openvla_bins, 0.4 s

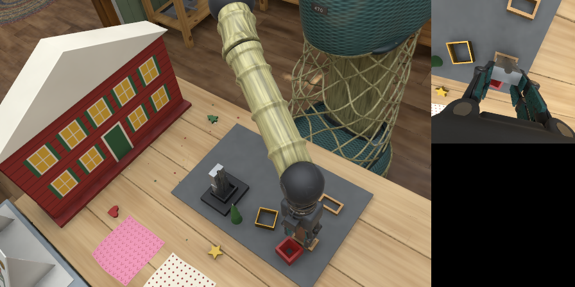R 214 218 927, 17 60 78, 75 43 -50, 42. Base. Camera 992, -17 -61 -78

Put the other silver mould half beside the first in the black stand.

115 100 119 122 108 102 74 128 128 128
